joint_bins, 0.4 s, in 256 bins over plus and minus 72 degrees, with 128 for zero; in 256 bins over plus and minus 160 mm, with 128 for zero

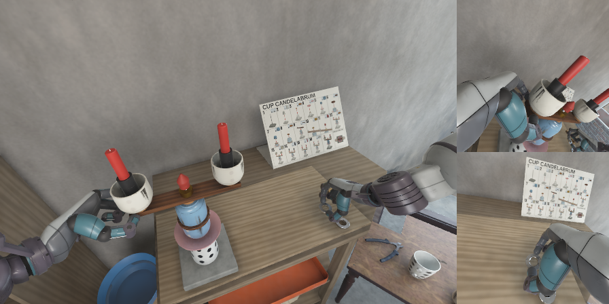R joints 95 71 -118 122 16 -56 129, 587 -346 44, 20 27 -94, 80 -60 0, 20, tips 25 30 134, 25 85 135, 9 56 78. L joints 48 29 -10 86 93 -73 21, 753 164 290, -28 -89 -37, -95 30 0, 19, tips 24 -30 133, 26 -85 135, 9 -55 78. Torso joints 534. Camera 374 142 652, 69 -41 -59, -57 -81 -10

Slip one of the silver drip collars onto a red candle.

142 136 129 137 144 127 111 11 128 128 128 128 128 128 128 128 128 128 128 128 128 128 128 128 10 128 128 128 128 128 128 128 128 128 129
